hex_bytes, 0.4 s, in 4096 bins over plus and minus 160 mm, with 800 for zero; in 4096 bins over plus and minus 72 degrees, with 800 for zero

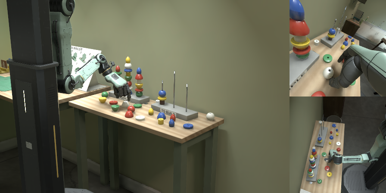R -135 671 2253, 15 97 18, 77 0 -64, 47, tips 20 11 149, 19 101 150, 8 53 89, -13 48 80. Camera 738, 0 28 96, 100 0 0

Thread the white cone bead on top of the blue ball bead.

81B7F88A87FC7FF8019E38008228007FC7E9800800800800800800800
